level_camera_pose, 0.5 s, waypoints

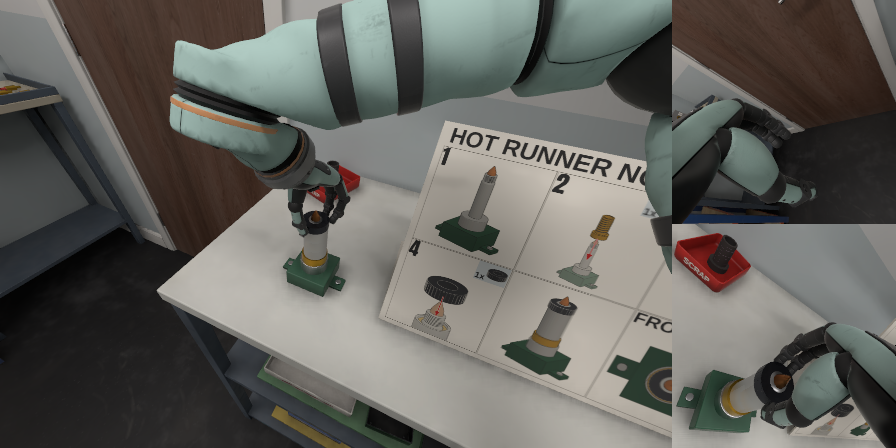R -11 242 280, 0 100 0, 76 0 66, 38, tips 6 13 104, 20 64 106, 3 64 106. L -425 170 222, 0 100 0, 23 0 -97, 51, tips 13 -7 105, 18 -71 106, 3 -71 105. Base. Head -14 24. Camera 372, 5 66 75, 100 -8 0
R497560320500600500576500566038t500500500i500500500m500500500 L394543305500600500523500403051t500500500i500500500m500500500 B500500500 E500500

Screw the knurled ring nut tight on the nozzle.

R498550320500600500567500574066t506487501i499515500m501515500 L394542305500600500523500403051
